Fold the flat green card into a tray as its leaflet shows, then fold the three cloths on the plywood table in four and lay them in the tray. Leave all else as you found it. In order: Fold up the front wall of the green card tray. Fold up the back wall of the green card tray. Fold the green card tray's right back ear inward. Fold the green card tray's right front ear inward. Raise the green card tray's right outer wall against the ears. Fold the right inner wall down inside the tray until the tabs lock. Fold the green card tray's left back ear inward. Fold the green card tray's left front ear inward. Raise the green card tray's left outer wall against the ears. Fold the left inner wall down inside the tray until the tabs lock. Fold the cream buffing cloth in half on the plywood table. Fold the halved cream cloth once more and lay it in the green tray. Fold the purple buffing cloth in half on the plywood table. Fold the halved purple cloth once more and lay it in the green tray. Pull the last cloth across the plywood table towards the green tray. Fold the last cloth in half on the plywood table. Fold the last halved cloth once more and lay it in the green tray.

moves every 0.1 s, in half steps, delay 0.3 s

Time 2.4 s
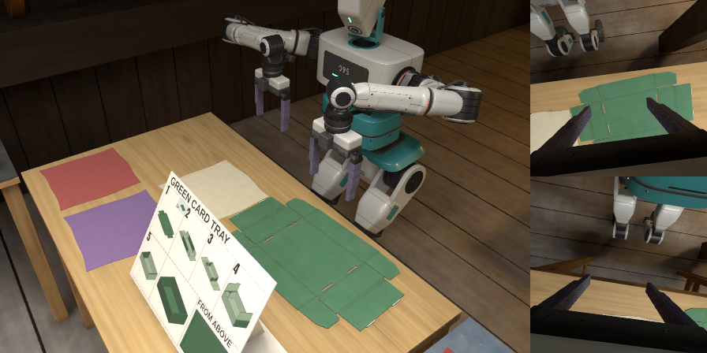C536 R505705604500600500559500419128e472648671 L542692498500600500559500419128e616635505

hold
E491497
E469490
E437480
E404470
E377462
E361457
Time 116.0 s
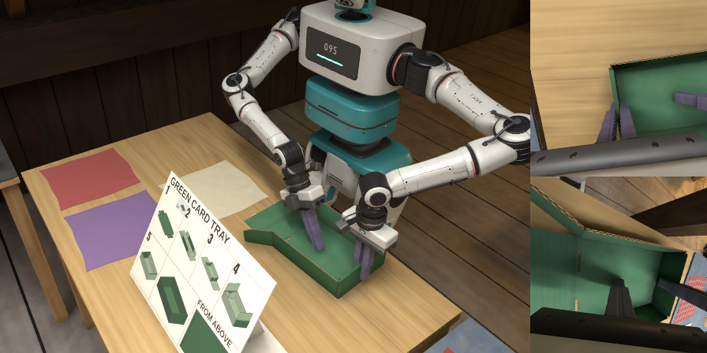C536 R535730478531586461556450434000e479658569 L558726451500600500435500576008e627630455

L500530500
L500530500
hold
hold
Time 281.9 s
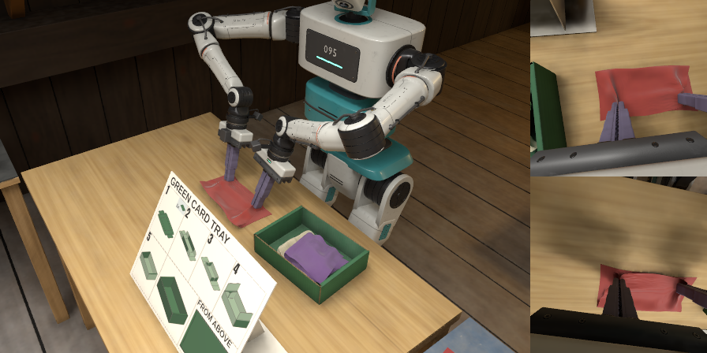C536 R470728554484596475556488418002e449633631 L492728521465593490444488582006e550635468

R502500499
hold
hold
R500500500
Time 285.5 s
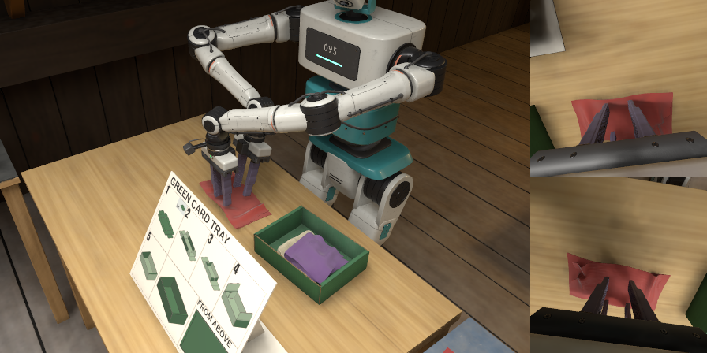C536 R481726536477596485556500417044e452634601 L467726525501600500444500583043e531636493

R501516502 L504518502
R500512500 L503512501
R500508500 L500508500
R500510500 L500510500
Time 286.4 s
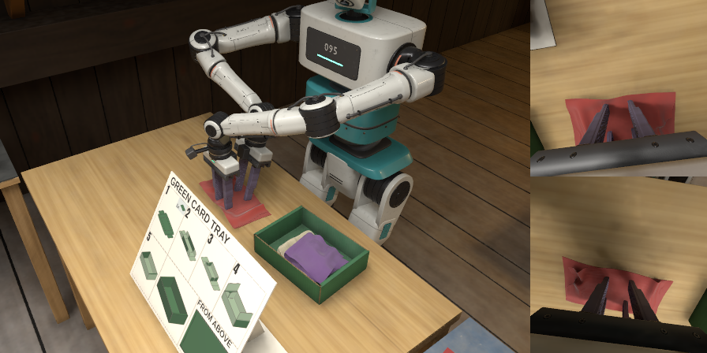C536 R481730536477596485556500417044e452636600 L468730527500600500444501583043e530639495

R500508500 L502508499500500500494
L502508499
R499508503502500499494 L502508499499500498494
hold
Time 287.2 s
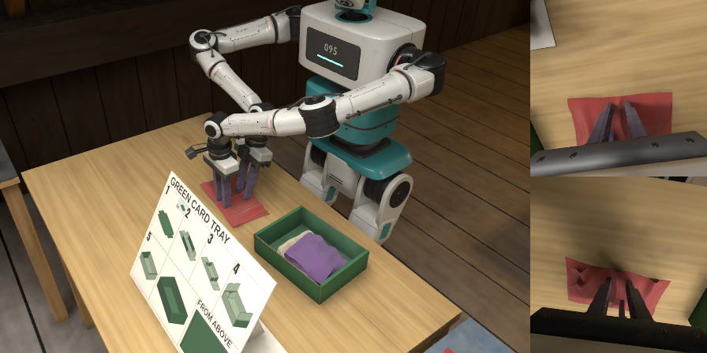C536 R481730536477596485556500417028e452636600 L468730527500600500444500583023e530639495

R499508503502500499494 L502508499499500498494
hold
R501508502502500499494 L502508496500500500495
hold
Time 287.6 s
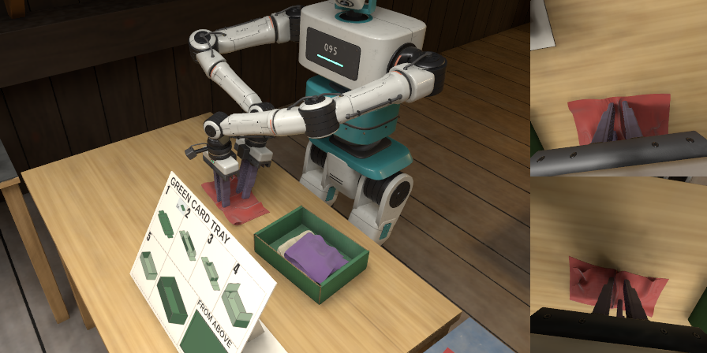C536 R481730536477596484556500417017e452636600 L467730527501600500444500583014e530639495

R499508503502500499495 L502508496499500498497
hold
R502510503502500499497 L501508497500500500497
hold
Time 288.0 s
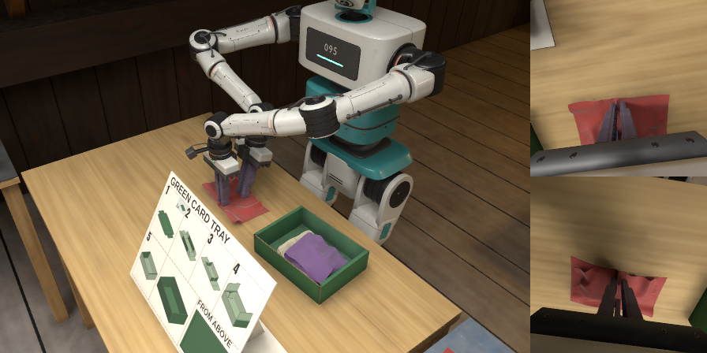C536 R481730536477596484556500417009e452636600 L468730527500600500444500583004e530639495

R502510503
L501508497501500497504
R502510503502500499497
hold
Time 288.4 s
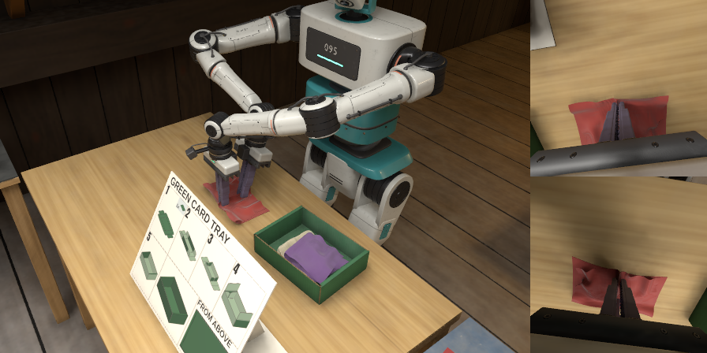C536 R481730536477596484556500417007e452636600 L468730527500600500444500583003e530639494

hold
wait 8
R502500503 L499498498
R502488503 L499486498
R501474502 L500468500
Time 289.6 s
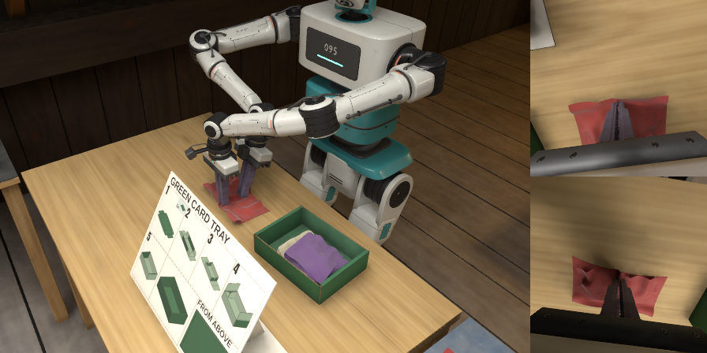C536 R481729536477596484556500417006e452636600 L468730527501600500444500583003e530639495

R501458502 L500454500
R503444501 L502444499
R505436497500500500497e495456503 L503436498
R507428496 L507428496e507452481
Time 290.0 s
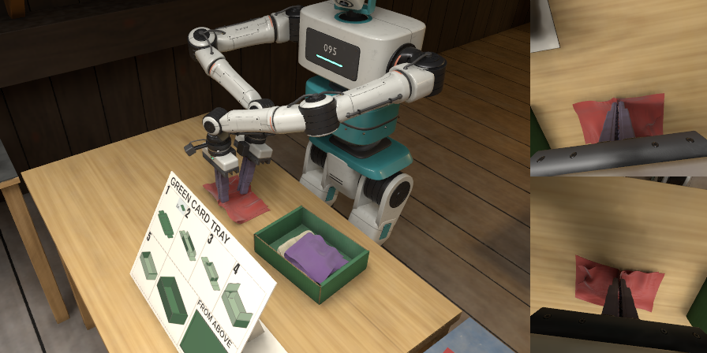C536 R481724536477596485556500417004e452633601 L468724527501600500444501583003e530635493

R510424496 L508422495
R512420493500500500504 L512420493
R514422489 L514424489
R520426483 L518426484
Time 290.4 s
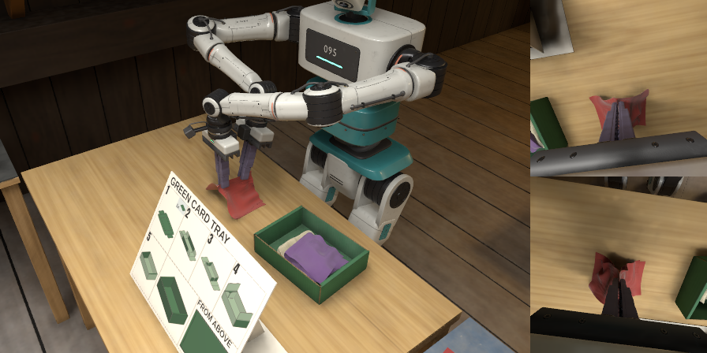C536 R482708536477596485556500417004e451623601 L469708526501600500444500583003e532625489

R524432478 L523432481500500500500
R524438475 L524438475
R524448475 L523446473
R515470483 L514468484
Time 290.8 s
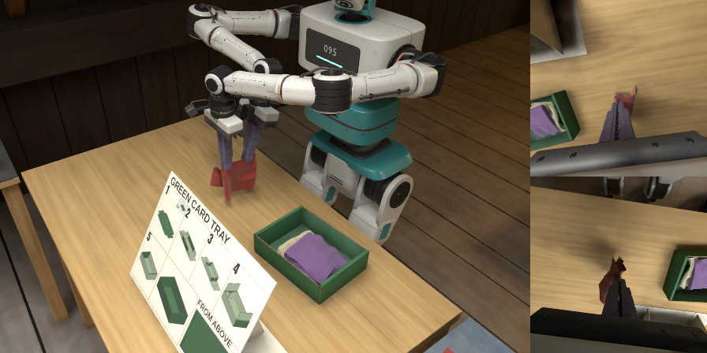C536 R487692532477596485556500417003e453615598 L473692523501600500444500583003e536616484

R506490494
hold
hold
hold
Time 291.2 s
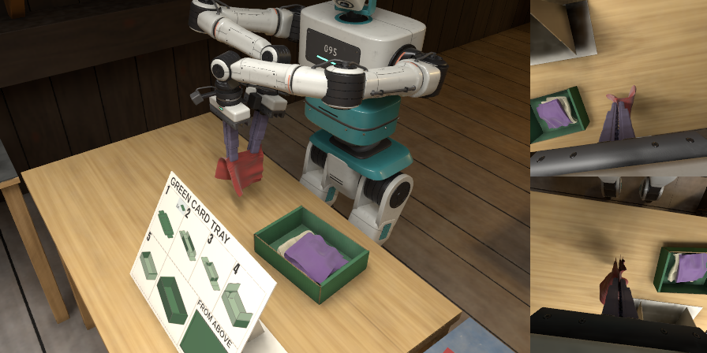C536 R490684528477596485556501417003e455611594 L476685520501600500444500583003e540612480

hold
L500500500
hold
hold
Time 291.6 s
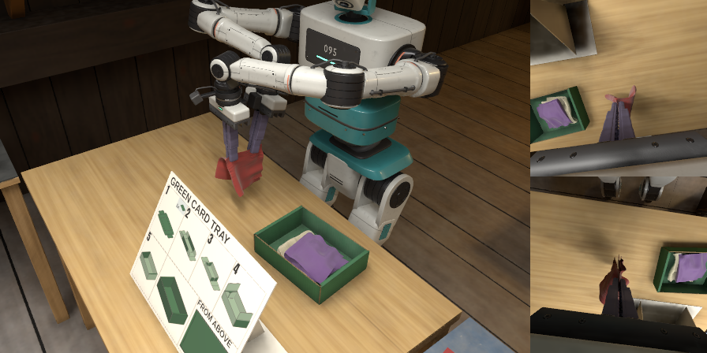C536 R490684529477596485556500417003e455611594 L476685520501600500444500583003e540612481

hold
hold
hold
hold
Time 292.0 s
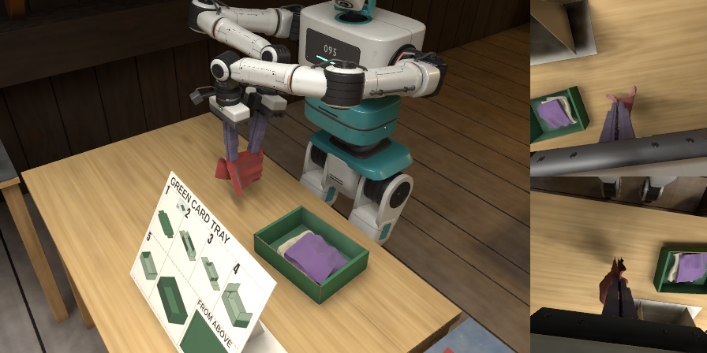C536 R490684529477596485556500417003e455611594 L476685520501600500444500583003e540612481

hold
hold
hold
hold
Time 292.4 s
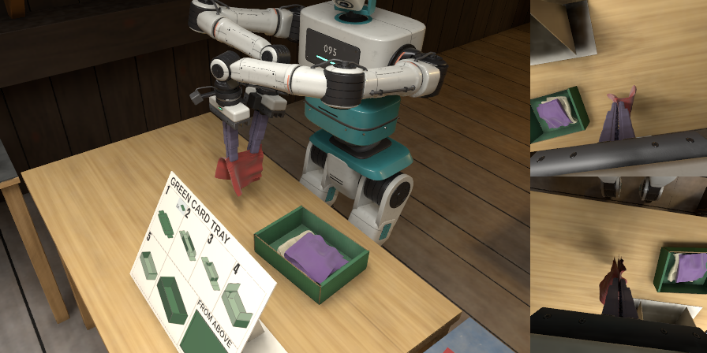C536 R490684529477596485556500417003e455611594 L476685520501600500444500583003e540612481

hold
hold
hold
hold
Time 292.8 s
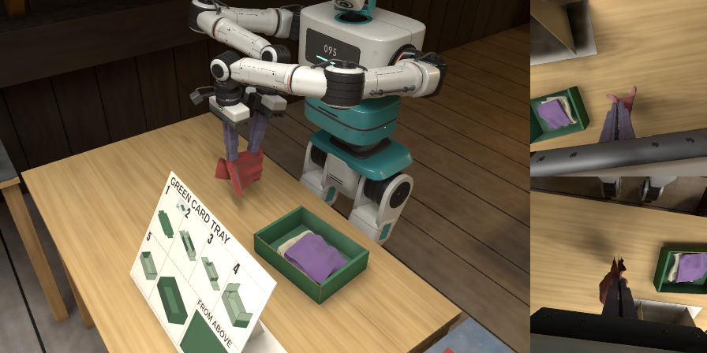C536 R490684529477596485556500417003e455611594 L476685520501600500444500583003e540612481

hold
hold
hold
hold
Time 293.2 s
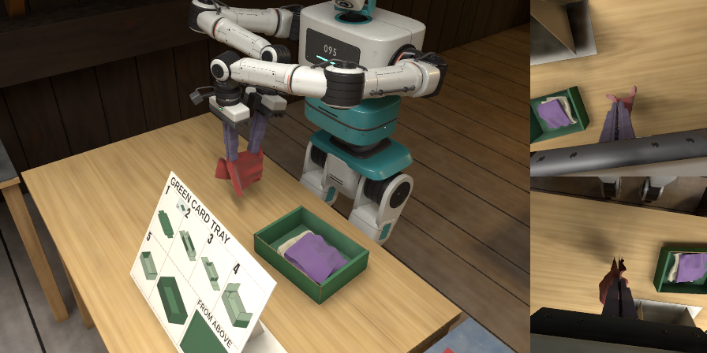C536 R490684529477596485556500417003e455611594 L476685520501600500444500583003e540612481

hold
hold
hold
hold
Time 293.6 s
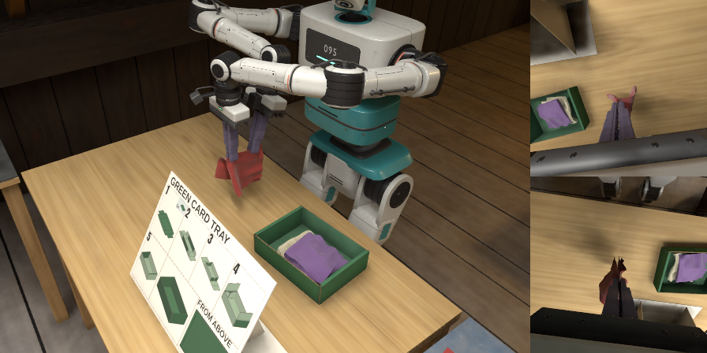C536 R490684529477596485556500417003e455611594 L476685520501600500444500583003e540612481

hold
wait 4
R509498487498498497500 L509498487497498499500
R519496474494496494500 L520496471493496497500
R531492459491494494500 L532492454491494494500
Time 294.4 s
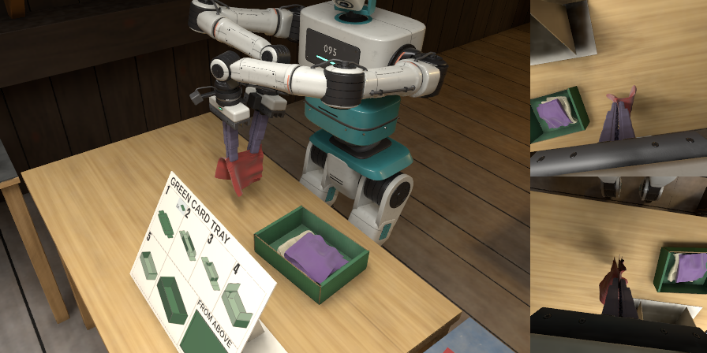C536 R490684529477596485556500417003e455611594 L476685520501600500444500583003e540612481

R538490448490494492500 L542490443489494490500
R542490443487494491500 L546490438489492490500
R542490443486492490500 L546490438489492490500
R542490443486492490500 L545488441486492490500
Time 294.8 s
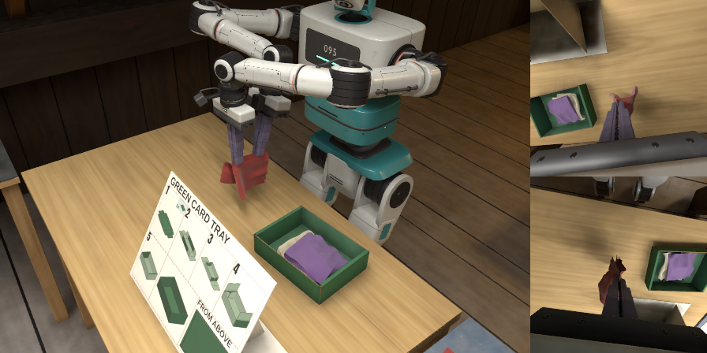C536 R496683520482596479559493420003e457612590 L483683511505600494441508580003e544610476

R543490444486492490500 L545490441486494490500
R545492443485494488500e513506475 L546492438485496488500
R547496440484496486500 L549496438484496486500
R548500441481498486500 L550500440481498486500
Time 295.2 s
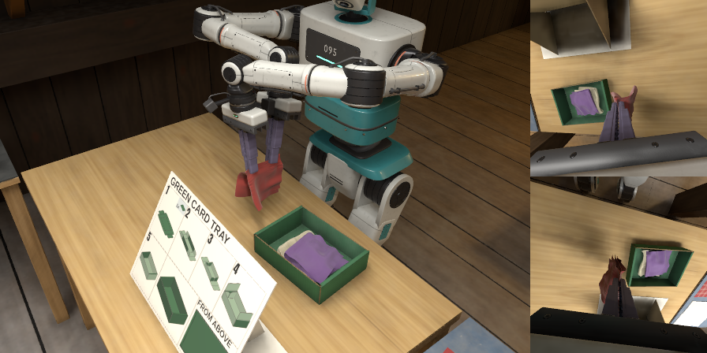C536 R505681508491595469563481424003e460614583 L493681497513598486437519576003e550607471

R551502442480500484500 L551502439480498484500
R552502441480500484500 L550502440480500484500
R552504441480500484500 L550502440482500483500
R551504442479500482500 L550504440482500483500e510478501
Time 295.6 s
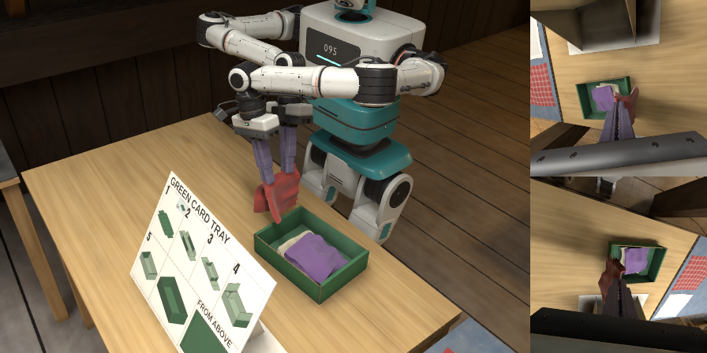C536 R516681495501590457561465429003e463618578 L504681484523594473439535571003e554605468

R551506442480500484500 L551506442480500484500e509472504
R549510443481500486500 L549508443481500486504
R549514443484500486500 L549512443484500486500
R547518444485500488500 L547516444485500488500
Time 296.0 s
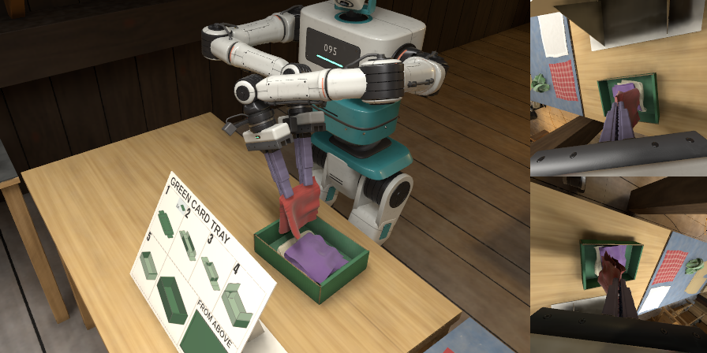C536 R527682482512582445555448435003e467624572 L515682471535585461444552565002e557601468

R547520447485500488500 L546520445486500490500
R543526452486500490500 L543526449488500489500
R535534459489500490500 L537532458489500490500
R522536472493500493500 L523534473491500494500
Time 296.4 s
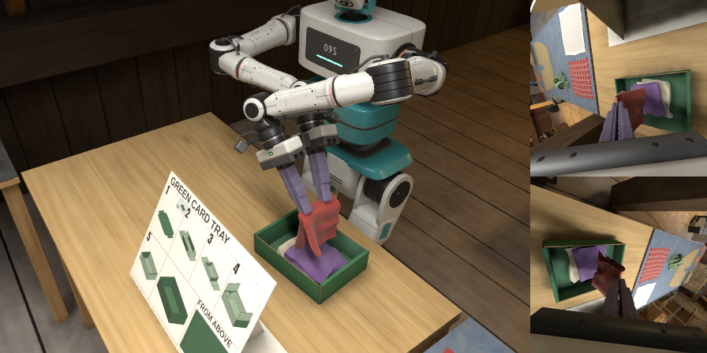C536 R538685469519574436550436441003e473632566 L526685458542577452450564558002e561603464

R511534488 L510532486
R503520498497500499500 L502520496
hold
hold
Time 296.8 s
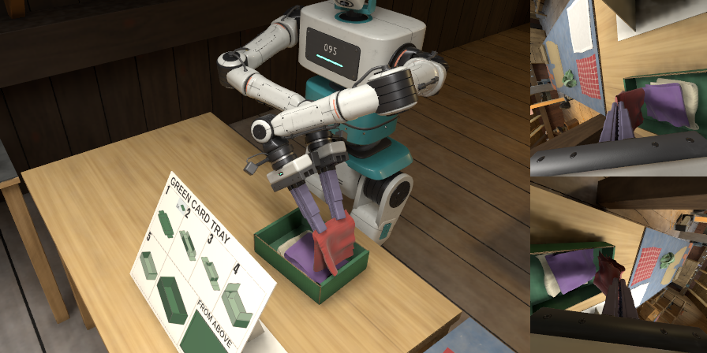C536 R543693463523570432547431445003e477640564 L531692452546572448453570554002e561607463

hold
hold
hold
hold
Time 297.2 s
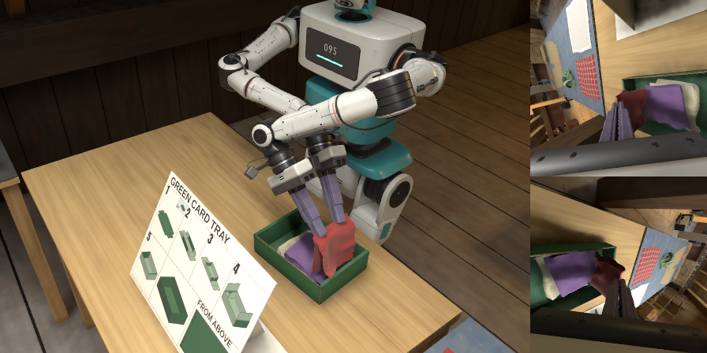C536 R543693463523569431547430445003e477641564 L531693452546572448453570554002e561607463

hold
hold
hold
hold
